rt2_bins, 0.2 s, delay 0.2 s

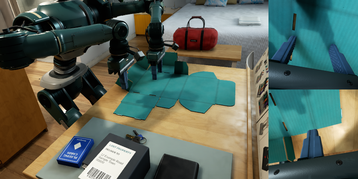R 411 -195 82, 1 1 -100, 0 -100 -1, 0. L 452 60 15, 1 0 -100, 0 -100 0, 68. Base. Camera 743 -763 450, -39 77 -51, 91 41 -8

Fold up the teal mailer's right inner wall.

0 139 104 110 128 128 128 254 128 128 128 128 128 128 97 128 128 128
